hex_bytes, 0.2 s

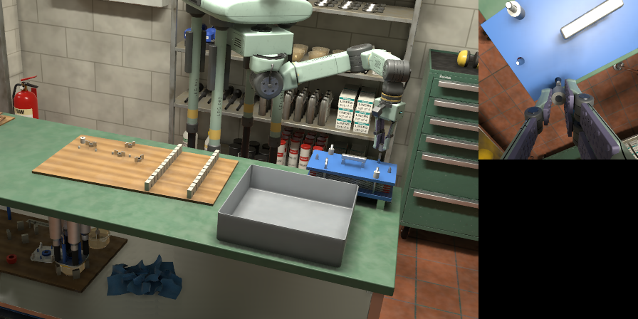R 523 695 1717, 1 100 0, -69 1 72, 16. Base. Camera 870, 3 42 91, 100 -7 0

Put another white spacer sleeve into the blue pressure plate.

80A7F9878800800800E76800800800
